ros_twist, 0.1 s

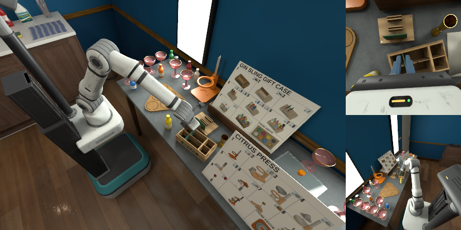R 418 -485 115, 41 -2 -91, -5 -100 0, 12. Base. Camera 9 -796 857, 40 47 -79, 77 -64 0

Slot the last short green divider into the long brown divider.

twist: {linear: {x: 0.043, y: 0.000, z: 0.006}, angular: {x: 0.00, y: 0.00, z: -0.74}}
gripper: {position: 0.024}
cmd_vel: {linear: {x: 0.000, y: 0.000}, angular: {z: 0.00}}
